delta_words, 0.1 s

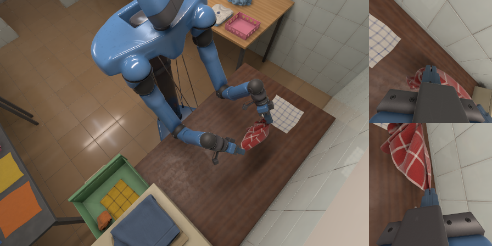R 214 958 276, 79 62 -7, 52 -71 -48, 2. L 382 956 444, 45 75 -49, -33 -37 -87, 2. Base. Camera 1232, -8 90 42, 100 8 0

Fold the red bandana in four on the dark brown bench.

R left 13 up 11 near 7 tipaway 2 tipright 1 close 2 L left 7 up 10 near 3 tipnear 4 ccw 4 open 3 B500500500
